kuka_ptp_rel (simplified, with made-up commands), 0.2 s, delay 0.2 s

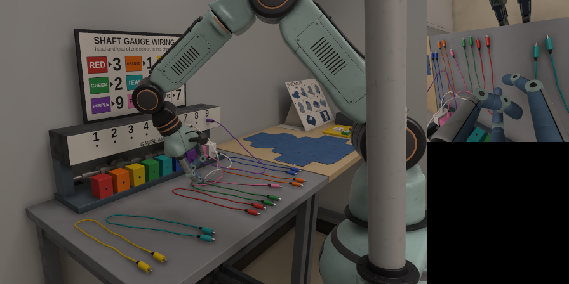R joints -28 28 99 -20 74 -20, 372 130 974, -25 -43 -87, 44 74 -50, 26, tips 0 29 102, 15 9 147, -15 8 147. Torso joints 272. Base. Camera -174 737 1295, 62 -74 -27, -77 -64 1

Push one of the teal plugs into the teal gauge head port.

PTP_REL {A1 -0.61, A2 2.59, A3 -0.25, A4 6.87, A5 -1.91, A6 10.19}
GRIP(25.8)
